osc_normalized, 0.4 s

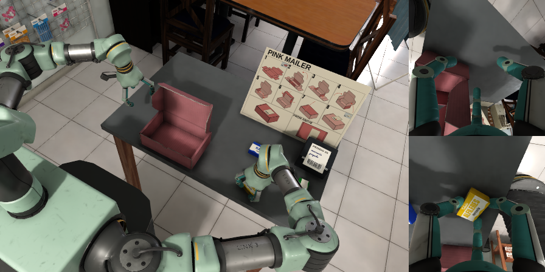R 501 -327 822, 5 10 -99, -91 41 0, 47, tips 0 -35 146, 25 16 145, -24 16 146. L 583 212 938, 21 -8 -97, 46 89 3, 83, tips 0 50 146, 43 -25 146, -43 -25 146. Base. Camera -30 -354 1753, 56 24 -80, 48 -87 7

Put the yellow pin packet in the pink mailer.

[0.005, 0.003, 0.091, 0.000, 0.000, 0.000, 0.54, 0.000, 0.000, 0.000, 0.012, -0.008, -0.001, -0.016, -0.010, 0.000, 0.000, 0.000, 0.000, 0.000, 0.000, 0.000, -0.18, 0.000, 0.000, 0.000, 0.000, 0.000, 0.000, 0.000, 0.000, 0.000, 0.000, 0.000, 0.000]
